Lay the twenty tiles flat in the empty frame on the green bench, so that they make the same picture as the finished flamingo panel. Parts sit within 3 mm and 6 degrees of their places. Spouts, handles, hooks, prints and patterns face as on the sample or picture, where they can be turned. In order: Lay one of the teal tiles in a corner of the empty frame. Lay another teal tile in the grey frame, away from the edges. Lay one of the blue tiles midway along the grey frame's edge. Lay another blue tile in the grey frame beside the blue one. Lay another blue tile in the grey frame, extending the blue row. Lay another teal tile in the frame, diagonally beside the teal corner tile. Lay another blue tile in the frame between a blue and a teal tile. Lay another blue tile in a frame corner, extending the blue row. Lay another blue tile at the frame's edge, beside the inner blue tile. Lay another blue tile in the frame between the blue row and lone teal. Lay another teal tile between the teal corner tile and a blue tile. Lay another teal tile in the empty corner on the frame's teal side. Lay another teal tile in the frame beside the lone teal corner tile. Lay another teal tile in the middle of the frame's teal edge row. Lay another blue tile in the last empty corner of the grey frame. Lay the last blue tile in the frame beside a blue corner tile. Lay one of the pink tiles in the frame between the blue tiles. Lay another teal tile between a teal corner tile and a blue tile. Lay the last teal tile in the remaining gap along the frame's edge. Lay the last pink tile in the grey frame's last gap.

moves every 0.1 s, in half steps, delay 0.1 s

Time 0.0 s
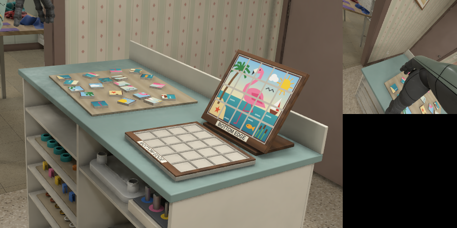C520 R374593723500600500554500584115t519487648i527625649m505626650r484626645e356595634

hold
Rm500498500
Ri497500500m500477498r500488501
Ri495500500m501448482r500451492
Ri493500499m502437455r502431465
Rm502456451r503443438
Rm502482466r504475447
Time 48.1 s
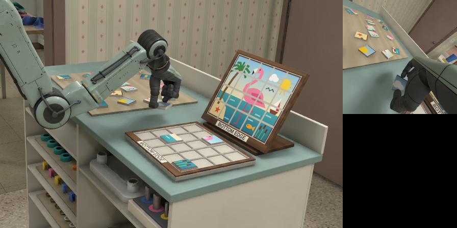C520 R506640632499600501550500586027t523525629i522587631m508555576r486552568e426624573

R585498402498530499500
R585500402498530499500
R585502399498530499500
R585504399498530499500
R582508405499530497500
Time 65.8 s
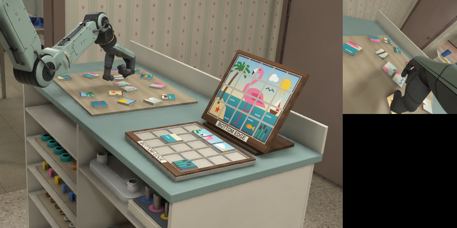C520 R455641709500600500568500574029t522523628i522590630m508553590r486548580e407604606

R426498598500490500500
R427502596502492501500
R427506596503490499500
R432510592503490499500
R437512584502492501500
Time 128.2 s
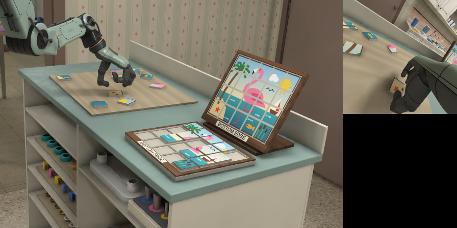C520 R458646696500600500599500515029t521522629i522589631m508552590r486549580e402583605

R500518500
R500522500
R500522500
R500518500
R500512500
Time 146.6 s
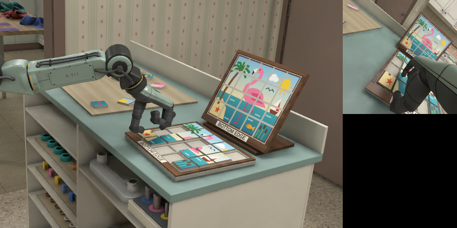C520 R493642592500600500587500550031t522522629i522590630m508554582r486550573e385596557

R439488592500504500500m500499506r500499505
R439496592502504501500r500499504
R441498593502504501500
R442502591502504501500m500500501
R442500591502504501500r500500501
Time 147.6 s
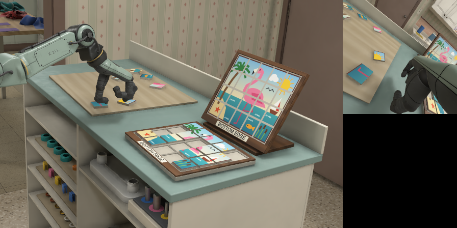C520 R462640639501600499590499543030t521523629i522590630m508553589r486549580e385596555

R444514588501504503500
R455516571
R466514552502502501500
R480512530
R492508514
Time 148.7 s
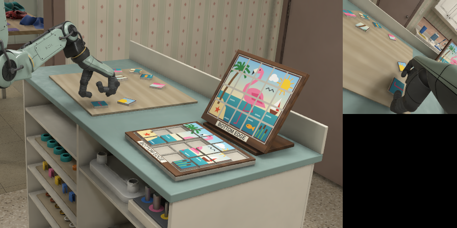C520 R447645662500600500592500539030t521523629i522590630m508553589r486549580e390595566

Re499476497
Re499472497
Re499472497
R501498498e498478499
Re500488500
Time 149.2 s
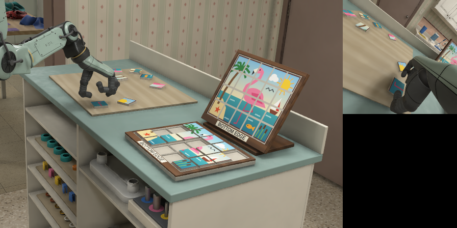C520 R447645662500600500592500539030t521523629i522590630m508553589r486549580e390588566

R500500500
hold
hold
R500500500
R498510499
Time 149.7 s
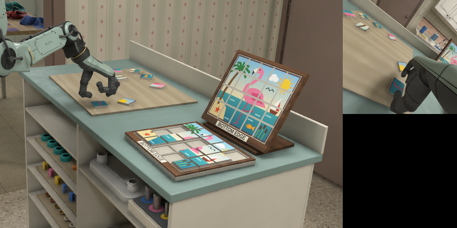C520 R447645662500600500592500539030t521523629i522590630m508553589r486549580e390588566

R498520499
R500524500
R500522500
R500516500
R500510500
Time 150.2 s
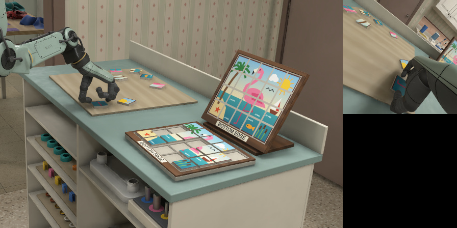C520 R447651662500600500592500539030t521523629i522590630m508553589r486549580e390588566

R500506500
hold
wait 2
Rt501503500i501497500
Rt501505500i501495500
hold
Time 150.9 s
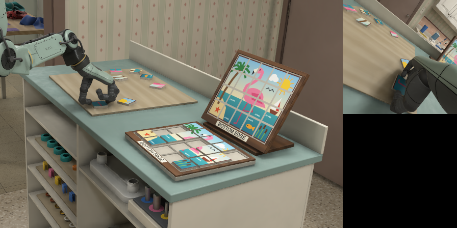C520 R447652662500600500592500539028t522524629i522588630m508553589r486549580e390588566

Rt500501499i500498499
Rt500503499i500496499m500500498r500500498
Rt500504499i500495499m500500496r500500496
R501496498
R501490498t501505499i501494499m500500496r500500497
R501480498t500506498i501493498m500500496r500501497
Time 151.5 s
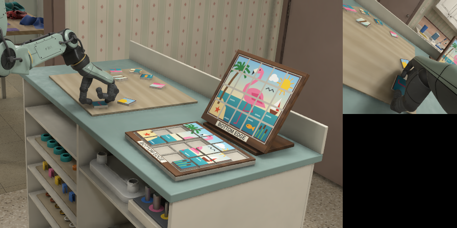C520 R447651662500600500592500539027t522524629i522587631m508553585r486549576e390588566

R503472495500498500500t500507498i501492498r500501497
R514464481500488500500i501492497m500500497r500501497
R526462457500478500500t500508498i501491497
R534468444500470500500
R537480439500468500500t501510497i502490497m500500498r500501498
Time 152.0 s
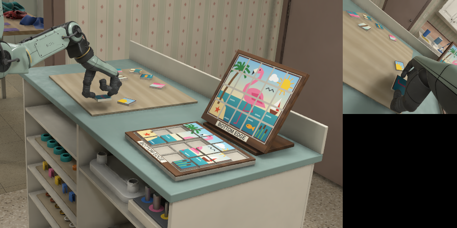C520 R452642654500600500585500553027t522524630i522587631m508553581r486550572e388588559

R540488438500468500500
R539492440500468500500t501511496i502489496m500501497r500501498
R538496441501468498500
R537500439499468497500i501488496m500501498r500500498
R537500439498468499500
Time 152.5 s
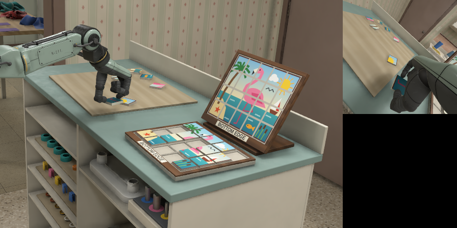C520 R463640638500600501565499576027t523525629i522587631m508554577r486551569e383588553

R539500437498466499500
R541500436498464499500
R542500434500464500500
R546500428499462502500
R551502421497458501500
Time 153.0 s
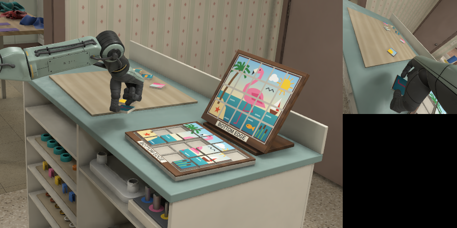C520 R474640619500600501536499593027t523525629i522587631m508554577r486551568e388588558

R554502416497454501500
R557500406497450501500
R563500400497446501500
R565504397497444501500t499512497m500500499r500501499
R564508399497446501500
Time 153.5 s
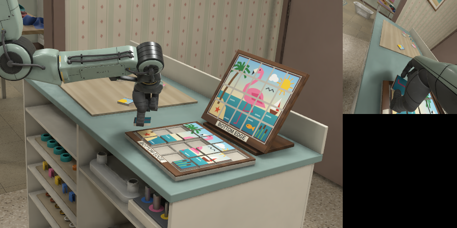C520 R490641594501600501488499599027t523525629i522587631m508554576r486551568e413585559

R560510405497448501500
R553512417496454500500
R541514436495466501500
R526514457495476501500
R514510478497486501500
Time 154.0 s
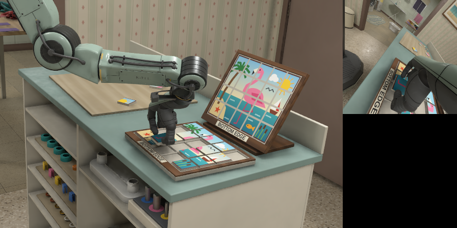C520 R503644574500600501455499589027t521525630i522587631m508554576r486552567e435577554

R505506491498494499500
R502502497498498499500
hold
hold
R499508502
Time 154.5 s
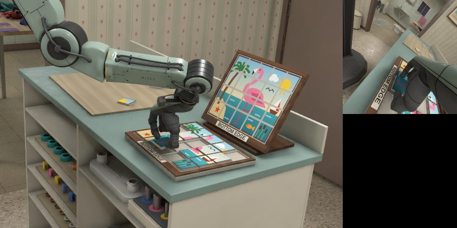C520 R504645572500600500451500587027t521525630i522587631m508554576r486552567e439574554

R499518502
R500518500
R500514500
R500512500498500499500
R500510500
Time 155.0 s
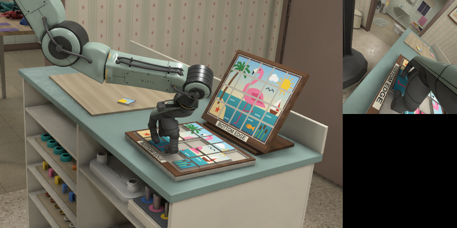C520 R504649572500600500451500587027t521525630i522587631m508554576r486552567e440574554

hold
hold
Rt501509497i502491497
Rt500503499i500497499
Rt500499500i500500501
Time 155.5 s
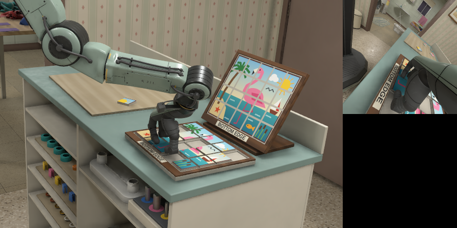C520 R504649572500600500451500587027t522524630i522587630m508554576r486552567e440573554

Ri500501501
Rt500499500
Rt500498500i500502501
Ri499503501
Ri499504501
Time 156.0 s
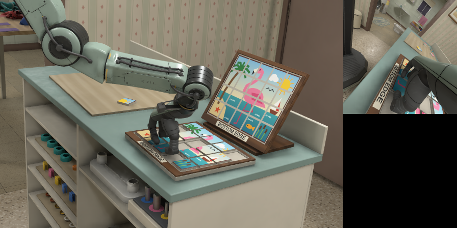C520 R504649572500600500451500587030t521522630i522588630m508554576r486552567e440573554

hold
R499498502i499504501
R499492502
R501482503500502500500
R499472506i500499500m500499505r500498504
R491470523500506500500t500501499m500499507r500499506
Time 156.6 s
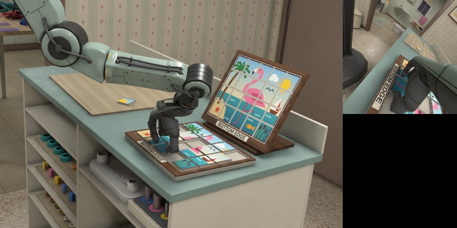C520 R504647573500600500451500587032t522522630i522592631m508554576r486552567e439574554

R485472544500514500500m500500507r500499506
R476478574500522500500m500500507r500499507
R467486597499528502500m500499506
R462494613500532500500m500499505r500498505
R460498619503534499500
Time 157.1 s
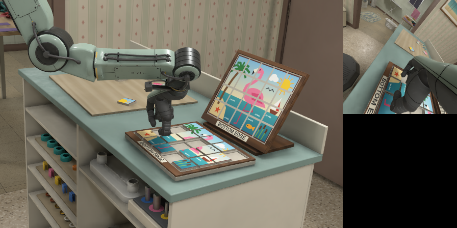C520 R498641591500600499468501595030t521522629i522590631m508552588r486549577e425581560

R459500620503534499500
R460500619503534499500
R462500620503536499500
R461500621503536499500
R461500621503536499500
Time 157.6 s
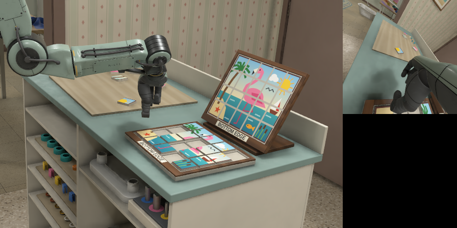C520 R487640624500600499501501600030t521523629i522590631m508552589r486548580e410585566

R460502619503536499500
R460504619503534499500
R460508619503534499500
R464510614501532498500
R467514604501530498500
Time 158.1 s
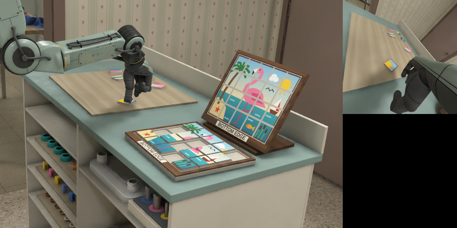C520 R475641656499600499533502594030t521523629i522590631m508552589r486548580e404586573

R472516584504524498500
R480516560504518498500
R488512535501510498500
R497508517500504500500
hold
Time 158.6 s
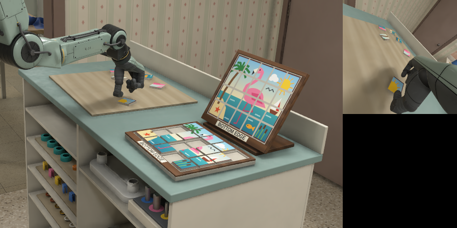C520 R469645673500600499549501587030t522523629i522590631m508552589r486548580e404585578

R499502502
hold
R500500500
R501502498
R501510498501502498500
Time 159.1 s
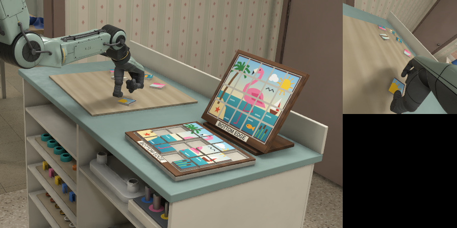C520 R469645674499600499549501587030t522523629i522590631m508552589r486548580e405584579

R501520498
R499524497501502498500
R500522500
R500520500
R502512501
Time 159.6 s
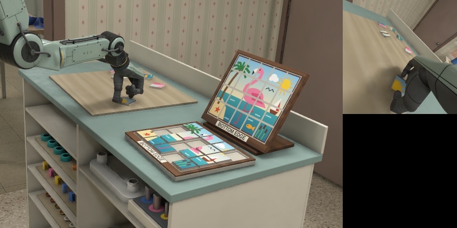C520 R469651674500600500550500586030t522523629i522590631m508552589r486548580e404585579

hold
hold
hold
Rt501503500i501496500
Rt501505500i501495500
hold
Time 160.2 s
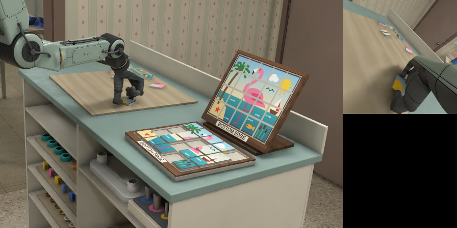C520 R470652674501600500550500586027t522524629i522588631m508552589r486548580e404585579

Rt500501500i500498499
Rt500502499i500496498m500500498r500501498
Rt500504498i500495498m500500497r500500497
R500498500i501495499m500500496r500500497
R500492500m500500497r500501497
R502480497t500505499i501494499m500500497
R504470493i501493498m500500497r500501497
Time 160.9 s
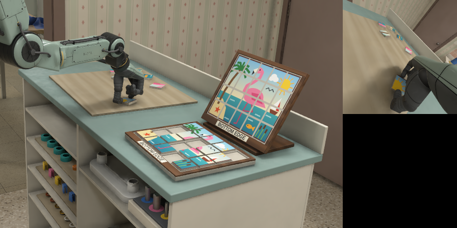C520 R470650673501600500550500586026t522525629i522588631m508552584r486549575e404585578

R516464482500502500500
R530464462500506500500t500506498i501492497m500500498r500500498
R548468440502510501500t500508497i501491497m500501498r500500498
R564476422500512500500
R573486411499512502500t500509497i501490497m500501498r500501498
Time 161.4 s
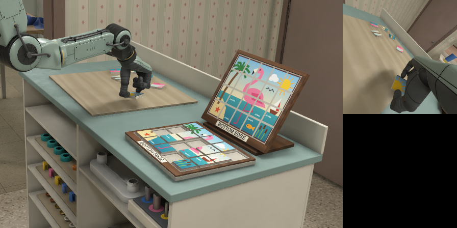C520 R480641661501600501556499583027t522525629i522587631m508553581r486550572e404586573

R575494408499512502500
R576500406498514499500t501510497i502489496m500500498r500501498
R576500406498514499500
R577500404498514499500t501511497i502488496m500500497r500501498
R578500407498514499500
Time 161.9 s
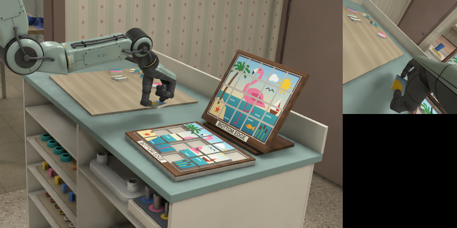C520 R501640635500600501566499575027t523525629i522587631m508554578r486551569e409585569

R576500406498514499500
R576500406498514499500
R576500406498514499500
R576500406498514499500
R578498407498514499500
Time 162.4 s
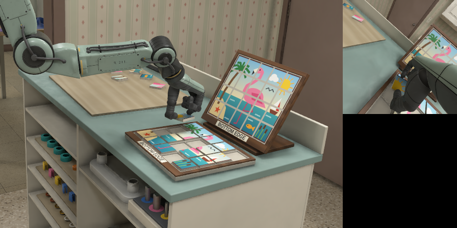C520 R520641612500600501574499567027t523525629i522587631m508554576r486552568e417584566

R578498407498514499500
R576500406498514499500
R576504406498514499500
R573508411498514499500
R568510415498512499500
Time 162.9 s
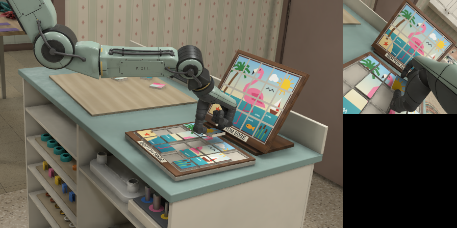C520 R544642584500600501583500555027t523525629i522587631m508554576r486552568e436576559

R558514428498510499500
R545514445499508497500
R528512466499506497500
R513508482498504499500
R506504494
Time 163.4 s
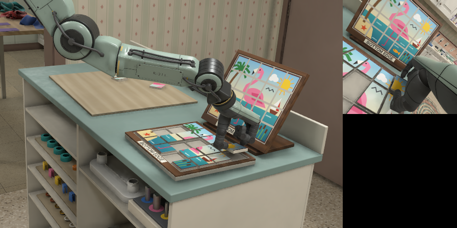C520 R555645570500600501587499550027t523525629i522587631m508554576r486552568e447569554

hold
hold
hold
R499508502
R499516502
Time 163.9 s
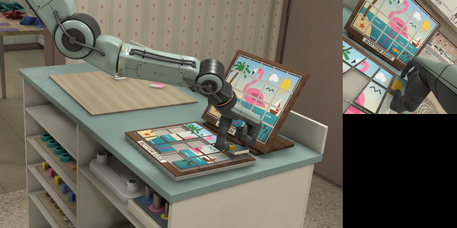C520 R555646570500600500587500550027t523525629i522587631m508554576r486552568e447569555

R499518502
R500516500
R500512500t500512496r500500499
R500508500
hold
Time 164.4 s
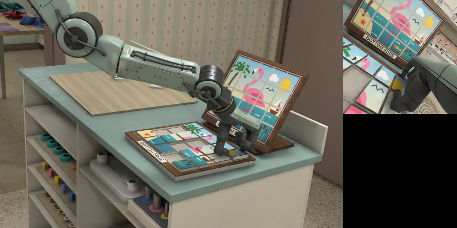C520 R555649570501600500587500550027t523525629i522587631m508554576r486552567e449568555

hold
Rt499508498i501490497
R500506500t500503499i501497499
Rt500499500i500501500
hold
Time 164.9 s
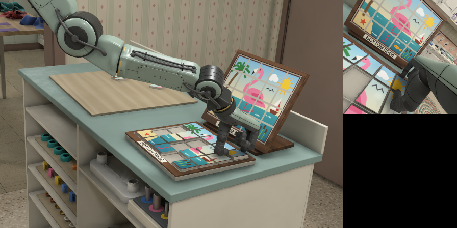C520 R555649570500600500587500550027t523525628i522588631m508554576r486552567e449567555

Rt500498500i500501500
Ri500502500
Rt500498501
R497498501t499498502
R497492501t499497502
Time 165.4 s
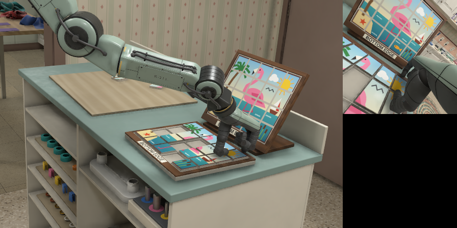C520 R555649570500600500587500550030t523523629i522590631m508554576r486552567e449568555

R497482501
R493472500500496500500t500500499m500499503r500499503
R470468503502488501500t500502499m500500507r500497507
R446470504502478501500i500500499m500500507r500497508
R416474507500464500500m500500507r500498507
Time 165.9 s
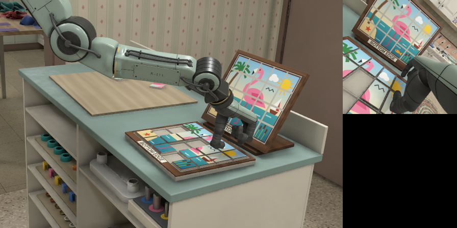C520 R549643571500600500582499557030t522523629i522590631m508553582r486549574e441573554

R395480511500456500500m499499506r500500505
R394490513501456503500m499499505
R409496510501462503500m500500503r500500502
R442500507501474503500
R470502503501486503500
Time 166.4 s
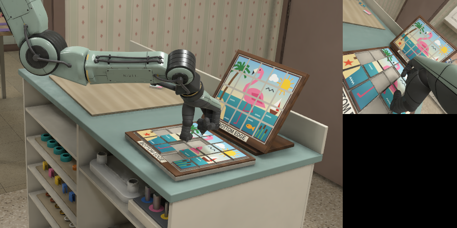C520 R525639573501600500558499582029t522523629i522590630m508552589r486548579e425581554

R490500501501494503500
R497500501
hold
hold
B500500502
B501500506
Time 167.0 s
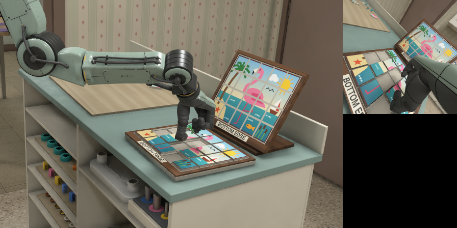C520 R523639573500600500556500583029t522523629i522590630m508553589r486548579e425581554

B502500513
B504500521
B505500528
R501500503 B506500534
B506500541
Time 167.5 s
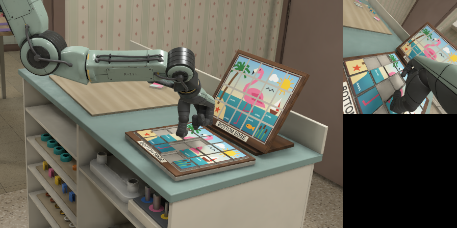C520 R523639584500600500550500587029t522523629i522590630m508553589r486548579e427581558

R499500502 B507500546
B509500550
B510500555
B510501561
R499502502500498500500 B511501565
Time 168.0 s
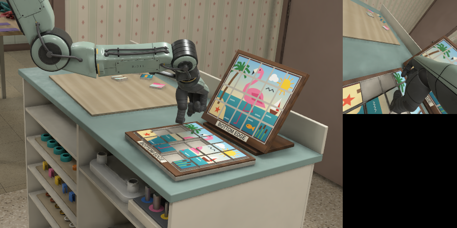C520 R520639612500600500534500594029t522523629i522590630m508553589r486548579e430581571

B511501568
B512501570
B512501571
B512501572
B512501573
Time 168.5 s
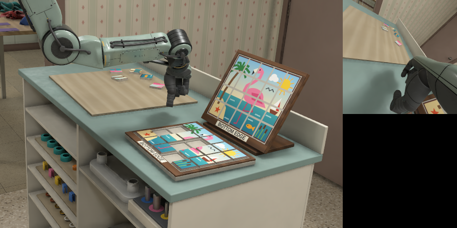C520 R506640650500600500508500600029t522523629i522590630m508553589r486548579e429581587

R499498502 B512501571
B512501570
B512501568
B511501565
R501500498 B510501561
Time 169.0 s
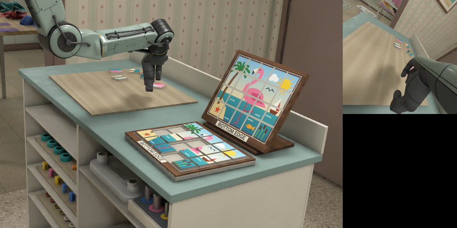C520 R483639684500600500483500598029t522523629i522590630m508553589r486548579e425581604

B510501556
B509501552
B508501547
B507500541
R501500498 B506500534
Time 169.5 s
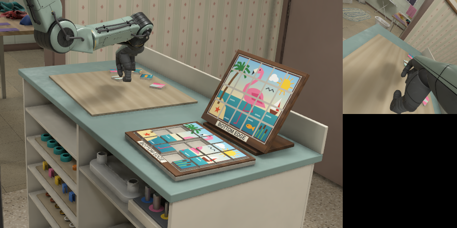C520 R460639705500600500464500593029t522523629i522590630m508553589r486548579e419581615

B505500528
B504500521
B503500515
R503500499500502500500 B502500508
hold
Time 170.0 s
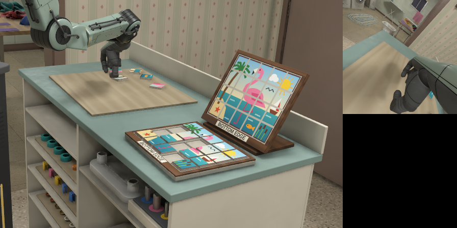C520 R449640713500600500456500590029t522523629i522590630m508553589r486548579e417581619

hold
hold
B500500500
R500498500e500506500
Re500514500
